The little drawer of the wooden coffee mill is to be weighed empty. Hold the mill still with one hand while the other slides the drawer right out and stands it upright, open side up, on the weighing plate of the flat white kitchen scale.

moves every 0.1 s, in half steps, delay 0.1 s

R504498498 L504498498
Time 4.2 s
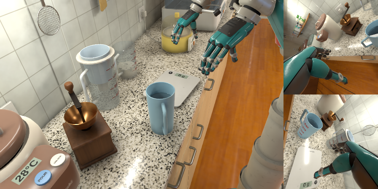C538 R531580420500600500406500466063t510492581i514569582m503570583r492570580l481569568e595543451 L535561346500600500594500534063t510508581i514431582m503430583r492430580l481431568e586564339

E503490
E511465
E521432
E530403
E535389
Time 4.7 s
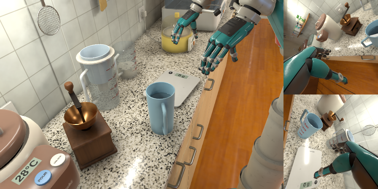C538 R531580420500600500406500466063t510492581i514569582m503570583r492570580l481569568e595543451 L535561346500600500594500534063t510508581i514431582m503430583r492430580l481431568e586564339

L504500498 E533392
E526414
E516448
hold
hold
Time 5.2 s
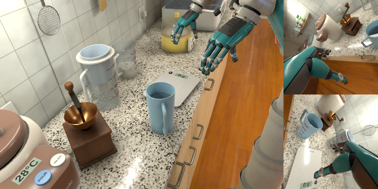C538 R531580420500600500406500466063t510492581i514569582m503570583r492570580l481569568e595543451 L535561346500600500594500534063t510508581i514431582m503430583r492430580l481431568e586564339

hold
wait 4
Rr500499500
Ri501500500r500484500l501493503
Rm501500500r501464489l503474503
Ri502500500r501461472l505459489
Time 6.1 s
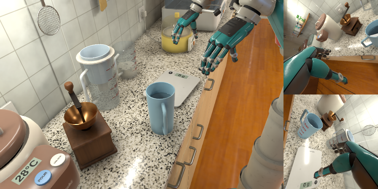C538 R531580420500600500406500466063t510492581i514569582m503570583r492560581l482564570e595543451 L535561346500600500594500534063t510508581i514431582m503430583r492430580l481431568e586564339

Rm501500500r501474468l503466472
Rm501500500r501491476l502483471
Rr500498491l500498483
Rr500500498l500501493
R501498498501498502500t500509501i500493501m500493500r500500497 L502498499501500502500t500494501i500506501m500507500r500507500l500505503
